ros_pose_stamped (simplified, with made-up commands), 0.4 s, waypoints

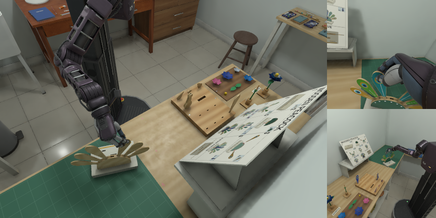R 234 -636 180, 57 -2 -82, 20 -97 16, 0, tips 13 34 103, 20 43 105, 5 45 105, -8 36 47, -18 36 42. Base. Camera 370 -958 791, -2 63 -78, 99 13 8
pose: {position: {x: 0.2339, y: -0.6359, z: 0.1801}, orientation: {x: 0.947, y: 0.121, z: 0.293, w: 0.045}}
gripper: {position: 0.0000}
thumb: {thumb_x: 0.0127, thumb_y: 0.0340, thumb_z: 0.1034}
index: {index_x: 0.0202, index_y: 0.0433, index_z: 0.1052}
middle: {middle_x: 0.0051, middle_y: 0.0447, middle_z: 0.1045}
ring: {ring_x: -0.0084, ring_y: 0.0359, ring_z: 0.0472}
little: {little_x: -0.0184, little_y: 0.0355, little_z: 0.0424}
base: {forward: 0.0000, left: 0.0000, turn_left: 0.000}

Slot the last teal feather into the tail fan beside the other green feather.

pose: {position: {x: 0.2326, y: -0.6363, z: 0.1765}, orientation: {x: 0.947, y: 0.120, z: 0.293, w: 0.045}}
gripper: {position: 0.0010}
thumb: {thumb_x: 0.0179, thumb_y: 0.0656, thumb_z: 0.0844}
index: {index_x: 0.0142, index_y: 0.0234, index_z: 0.0937}
middle: {middle_x: 0.0038, middle_y: 0.0273, middle_z: 0.0931}
ring: {ring_x: -0.0085, ring_y: 0.0356, ring_z: 0.0470}
little: {little_x: -0.0181, little_y: 0.0355, little_z: 0.0423}
base: {forward: 0.0001, left: 0.0000, turn_left: 0.000}
